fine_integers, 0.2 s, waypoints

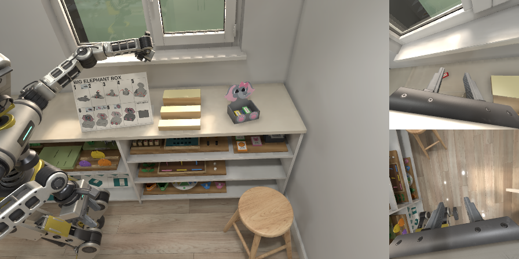R 372 -289 216, 21 0 -98, 0 -100 0, 46. L 486 604 326, -29 71 -64, 82 -16 -55, 46. Base. Camera 694 -712 923, 4 74 -67, 99 -10 -5
37177,-28903,21578,-31237,-45,-3299,4640,48609,60400,32600,-19054,-12501,-2014,4581,0,0,0

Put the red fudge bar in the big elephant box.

37239,-28983,21578,-31236,-46,-3278,4640,48773,60300,32527,-19050,-12494,-1996,4581,-4044,-83,215
